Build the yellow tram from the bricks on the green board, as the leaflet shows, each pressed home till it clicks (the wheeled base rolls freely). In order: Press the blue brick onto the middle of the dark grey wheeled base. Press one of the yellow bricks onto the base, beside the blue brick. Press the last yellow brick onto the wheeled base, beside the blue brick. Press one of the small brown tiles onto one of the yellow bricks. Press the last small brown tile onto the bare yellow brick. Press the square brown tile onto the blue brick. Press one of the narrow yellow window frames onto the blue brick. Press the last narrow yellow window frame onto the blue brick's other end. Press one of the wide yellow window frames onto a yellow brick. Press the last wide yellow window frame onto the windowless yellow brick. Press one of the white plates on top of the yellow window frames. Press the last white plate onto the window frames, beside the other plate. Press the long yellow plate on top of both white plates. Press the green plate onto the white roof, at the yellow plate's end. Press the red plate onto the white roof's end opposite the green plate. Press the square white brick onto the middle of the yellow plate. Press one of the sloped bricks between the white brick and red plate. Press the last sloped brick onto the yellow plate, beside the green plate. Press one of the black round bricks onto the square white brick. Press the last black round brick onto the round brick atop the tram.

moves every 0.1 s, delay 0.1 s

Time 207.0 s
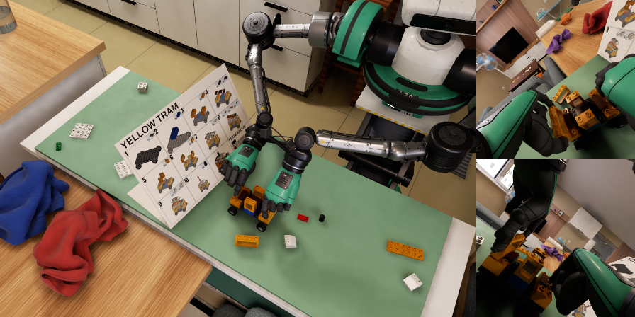C552 R497734407472579446463439430000t521544581i517548625m506544574r490541566l478539559e514683531 L521730393499600500553501585038t514490624i515417625m506455563r490457556l478458551e620675401

hold
hold
hold
hold
R500501500 L500501500t504474496i502526496
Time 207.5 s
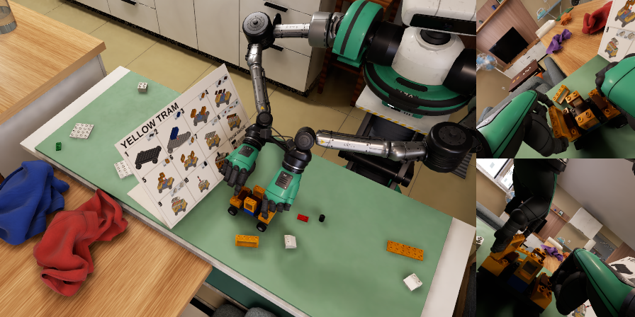C552 R497733407472580446463439430000t521544581i517548624m506544574r490541566l478539559e514683531 L521730393499600500553501585038t514490624i515417625m506455563r490457556l478458551e620675401

R500502500 L500502499t504473496i502527495
L500504499
L500506499
R499502499 L500508500
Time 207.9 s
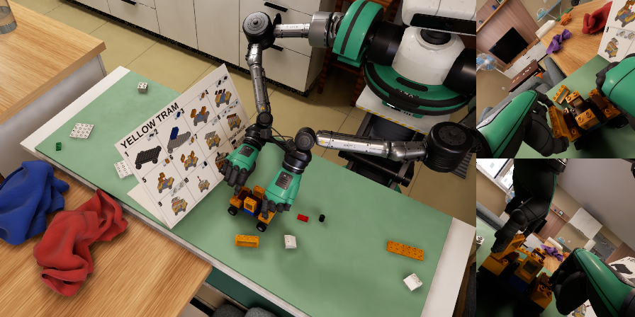C552 R497734407472579446463439430000t521544581i517548625m506544574r490541566l478539559e514683531 L521731393498600500554501584038t515490624i515418625m506455563r490457556l478458551e620675401

L500510500
L500510500
L500511499
L500513499
